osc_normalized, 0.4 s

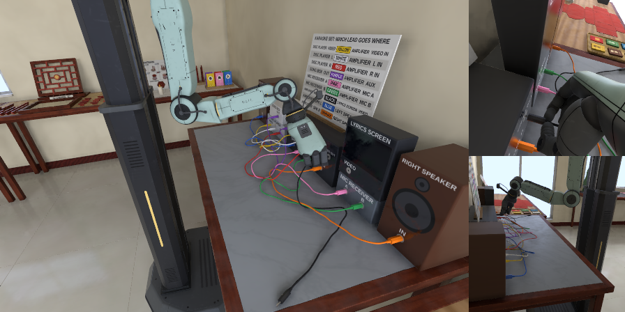R 472 -191 894, 36 20 -91, -3 -97 -22, 0, tips 21 44 128, 25 64 130, 8 53 82, -13 48 73. Base. Camera 100 -817 1310, 12 87 -49, 98 -17 -6

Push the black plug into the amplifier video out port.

[0.065, 0.015, 0.010, 0.000, 0.000, 0.000, 1.00, 0.009, 0.061, -0.035, 0.007, -0.048, -0.032, 0.000, 0.007, -0.034, 0.000, 0.012, -0.029, -0.001, 0.000, -0.001]
